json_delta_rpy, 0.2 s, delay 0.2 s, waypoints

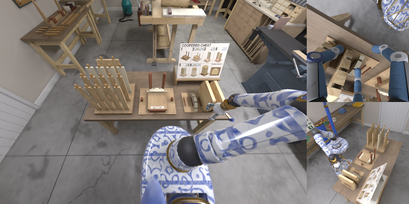R 351 -296 100, 17 0 -99, -1 100 0, 74, tips 0 -45 147, 39 22 147, -39 23 146. Base. Head 0 58. Camera 9 151 809, 53 0 -85, 0 -100 0

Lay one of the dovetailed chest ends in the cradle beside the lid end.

{"arm": {"position": {"x": 14.8, "y": 0.1, "z": -9.0}, "rotation": {"roll": -0.1, "pitch": 0.0, "yaw": -0.2}, "grip": 0.45, "thumb": {"thumb_x": 0.0, "thumb_y": 5.0, "thumb_z": 0.0}, "index": {"index_x": -5.0, "index_y": -2.0, "index_z": 0.0}, "middle": {"middle_x": 4.0, "middle_y": -2.0, "middle_z": 0.0}}, "base": {"forward": -0.1, "left": -0.1, "turn_left": 0.0}}
